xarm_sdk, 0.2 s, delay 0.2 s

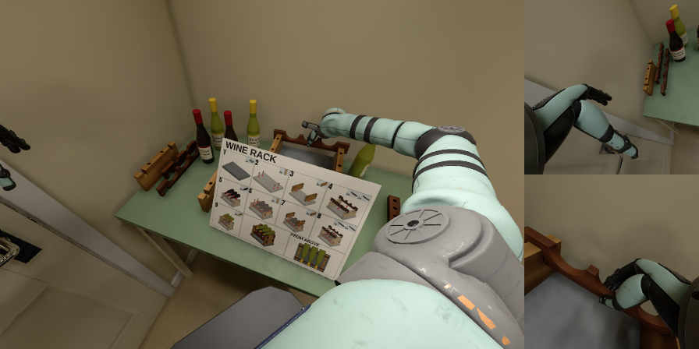R 523 -560 95, 22 20 -96, 61 -79 -3, 9, tips 13 28 105, 21 49 106, 6 50 105. L 477 176 379, 0 0 -100, -100 0 0, 81, tips 13 10 103, 18 -89 104, 3 -90 105. Base. Head -32 46. Camera 84 -44 605, 56 -36 -74, -52 -85 2
right.set_servo_cartesian([522.8, -559.6, 95.0, -178.5, -16.9, 36.9])
right.set_gripper_position(95)
right.move_thumb(12.6, 28.0, 104.6)
right.move_index(20.5, 49.3, 106.0)
right.move_middle(5.7, 49.9, 105.0)
left.set_servo_cartesian([476.9, 175.8, 378.5, 179.8, 0.1, -90.0])
left.set_gripper_position(850)
left.move_thumb(12.7, 10.3, 103.3)
left.move_index(17.8, -89.0, 104.3)
left.move_middle(3.4, -89.5, 105.2)
base.move(0.0, 0.0, 0.0)
head.move(-31.5, 45.8)

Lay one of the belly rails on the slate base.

right.set_servo_cartesian([522.9, -559.3, 86.3, -178.5, -16.8, 37.0])
right.set_gripper_position(0)
right.move_thumb(14.6, 45.1, 98.5)
right.move_index(18.9, 41.2, 103.3)
right.move_middle(4.6, 42.9, 101.5)
left.set_servo_cartesian([476.8, 175.8, 378.5, 179.7, 0.1, -90.0])
